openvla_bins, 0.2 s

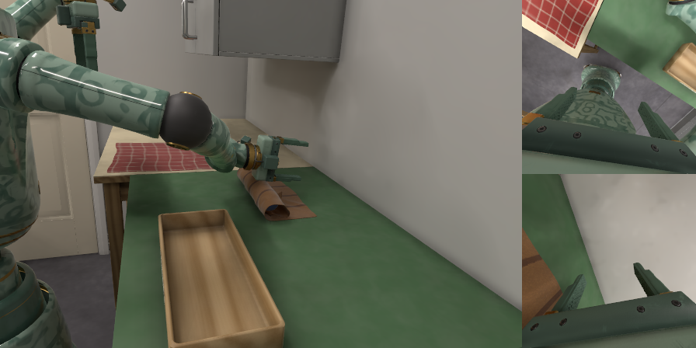R 103 -35 937, 94 6 33, 17 -94 -30, 85. L -386 -243 775, -6 95 32, 58 29 -76, 110. Base. Camera 357, 6 -95 -32

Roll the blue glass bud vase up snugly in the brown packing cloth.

129 128 128 128 128 128 197 128 128 128 128 128 128 255 128 128 128
